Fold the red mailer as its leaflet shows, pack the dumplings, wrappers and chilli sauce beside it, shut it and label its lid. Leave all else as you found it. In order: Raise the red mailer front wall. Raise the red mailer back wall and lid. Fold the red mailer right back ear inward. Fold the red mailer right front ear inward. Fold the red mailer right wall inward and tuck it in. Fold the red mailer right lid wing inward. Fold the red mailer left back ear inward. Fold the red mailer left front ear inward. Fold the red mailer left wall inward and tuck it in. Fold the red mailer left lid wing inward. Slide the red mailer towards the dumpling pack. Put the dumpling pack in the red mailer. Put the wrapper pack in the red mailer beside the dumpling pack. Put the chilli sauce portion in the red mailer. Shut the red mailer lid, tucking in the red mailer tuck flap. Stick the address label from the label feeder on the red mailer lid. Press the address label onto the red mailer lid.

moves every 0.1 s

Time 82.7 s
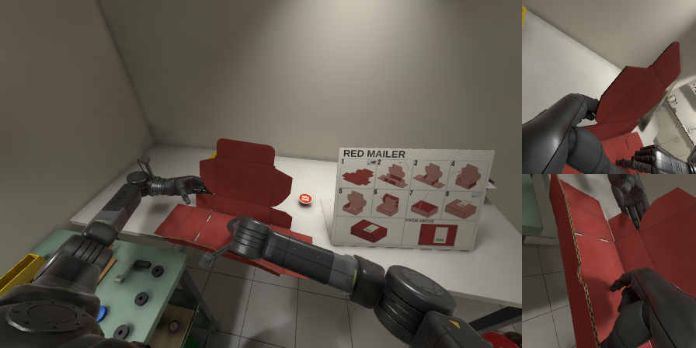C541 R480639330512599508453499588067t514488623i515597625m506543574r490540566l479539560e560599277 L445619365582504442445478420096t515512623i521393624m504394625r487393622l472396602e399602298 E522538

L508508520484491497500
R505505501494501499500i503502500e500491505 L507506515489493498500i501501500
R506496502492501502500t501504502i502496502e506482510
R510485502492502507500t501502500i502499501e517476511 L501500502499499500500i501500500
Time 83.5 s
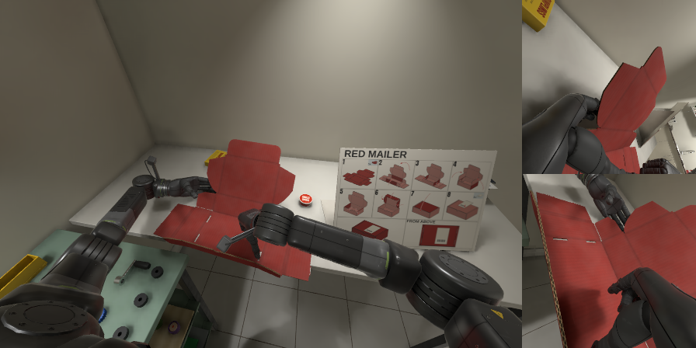C541 R488632329497600499457499590061t515492624i516594627m506543574r490540566l479539560e574589278 L448621370586493450451467419096t515512623i521394624m504394625r487393622l472396602e402604298 E522538

R527499498498505505500t500513502i499496500m500500498r500500498l500500498
R527500498498505504500t500502500i499503499m500500501r499500500l501500500
R527501498498505504500t500501499i500505498m500500501r500500501
R528500498498506504500t500499499i500507498r500500501l500500501
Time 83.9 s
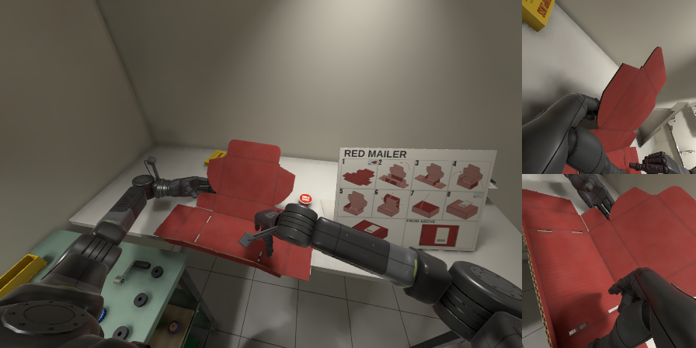C541 R498632328491600497463499593054t515499625i515593627m506543574r490540566l479539559e583591273 L448621370586493450451467419096t515512623i521394624m504394625r487393622l472396602e402604298 E522538

R528500498499505504500t500502499i500503498
R528499498499505504500t500503500i500497498
R528500498499505504500i500500499
R528500498498505504500t500516501i500492501m500500498r500500498l501500498e521499485
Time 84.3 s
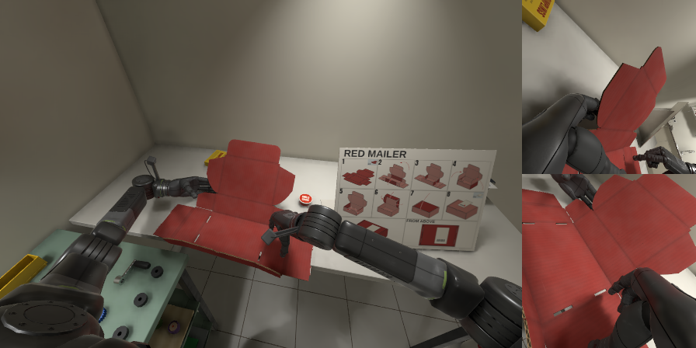C541 R508633328485599496470499595050t515502625i515590627m506543574r490540566l478539560e592593267 L448621370586493450451467419096t515512623i521394624m504394625r487393622l472396602e401603298 E522538

R528500498498505504500t500503500i500504499m500501500r500499500l501500500e520498485
R528499499499505505500t500501499i500499498r500500501e520498485
R528500498499505505500t500499499i500498498m500500501r500500501l500500501
R527501498498505504500i500492499
